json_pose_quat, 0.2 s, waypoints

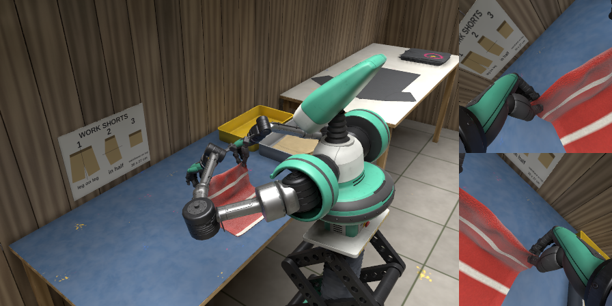R 512 -103 124, -2 0 -100, 100 7 -2, 2, tips 17 35 125, 22 51 126, 6 53 125, -12 47 121, -28 49 109. L 527 124 127, -1 0 -100, -99 14 1, 1, tips 16 -33 125, 21 -49 125, 2 -49 126, -12 -47 122, -27 -85 110. Base. Camera -410 1087 1035, 55 -67 -50, -78 -63 -3
{"right": {"position": [0.512, -0.103, 0.124], "rotation": [0.010, -0.683, -0.730, 0.007], "gripper": 0.002, "thumb": [0.017, 0.035, 0.125], "index": [0.022, 0.051, 0.126], "middle": [0.006, 0.053, 0.125], "ring": [-0.012, 0.047, 0.121], "little": [-0.028, 0.049, 0.109]}, "left": {"position": [0.527, 0.124, 0.127], "rotation": [0.005, 0.656, -0.755, -0.003], "gripper": 0.001, "thumb": [0.016, -0.033, 0.125], "index": [0.021, -0.049, 0.125], "middle": [0.002, -0.049, 0.126], "ring": [-0.012, -0.047, 0.122], "little": [-0.027, -0.085, 0.110]}, "base": [0.000, 0.000, 0.000]}

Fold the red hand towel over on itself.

{"right": {"position": [0.524, -0.104, 0.119], "rotation": [0.017, -0.683, -0.730, 0.017], "gripper": 0.000, "thumb": [0.021, 0.077, 0.102], "index": [0.018, 0.027, 0.113], "middle": [0.005, 0.041, 0.119], "little": [-0.028, 0.048, 0.109]}, "left": {"position": [0.540, 0.124, 0.122], "rotation": [0.012, 0.656, -0.754, -0.015], "gripper": 0.000, "thumb": [0.020, -0.073, 0.103], "index": [0.018, -0.025, 0.113], "middle": [0.006, -0.036, 0.119]}}
